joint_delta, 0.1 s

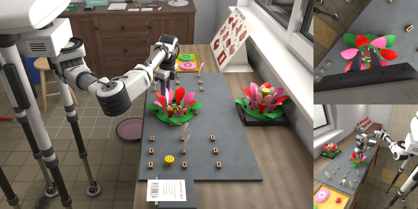R joints 57 95 -79 124 104 -95 -82, 619 45 114, -6 4 -100, 50 87 0, 25. Torso joints 533. Base. Camera 628 -945 733, -4 82 -57, 100 3 -3

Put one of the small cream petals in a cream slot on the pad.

R500499495496492500495497 B500500500
